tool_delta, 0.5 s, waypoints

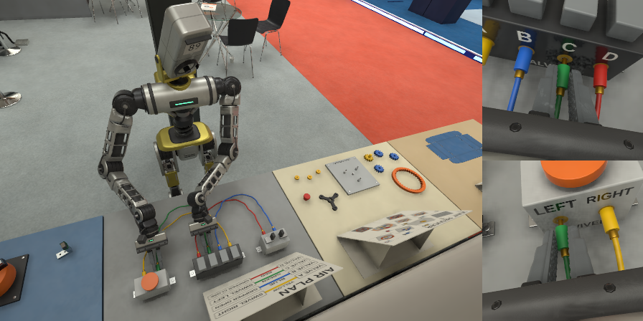R -248 957 278, 28 62 -74, -93 0 -36, 14. L -60 957 350, 28 62 -73, -93 0 -36, 14. Base. Camera 1001, 6 75 66, 100 -8 0

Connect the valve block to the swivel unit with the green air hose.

R509499511500500500486 L510499511500501500486 B500500500
